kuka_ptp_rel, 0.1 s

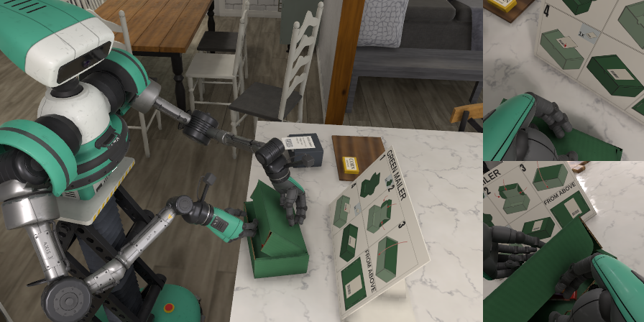R joints 29 35 -59 120 3 -61 130, 459 21 118, 33 78 -54, 83 -51 -23, 24, tips 15 27 125, 23 67 125, 6 67 126, -10 40 66, -22 39 60. L joints 50 13 -43 79 28 -91 114, 591 43 121, 17 -60 -78, -40 -77 50, 24, tips 15 -27 124, 23 -66 125, 7 -65 124, -10 -40 66, -22 -39 60. Torso joints 404. Base. Camera 629 -768 961, -18 77 -62, 97 23 0

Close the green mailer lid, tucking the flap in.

R: PTP_REL {A1 -0.48, A2 0.29, A3 -0.01, A4 0.52, A5 -0.41, A6 -0.06, A7 0.19}
R: GRIP(25.1)
L: PTP_REL {A1 -0.13, A2 -0.06, A3 -0.08, A4 0.00, A5 -0.12, A6 0.11, A7 0.09}
L: GRIP(24.7)
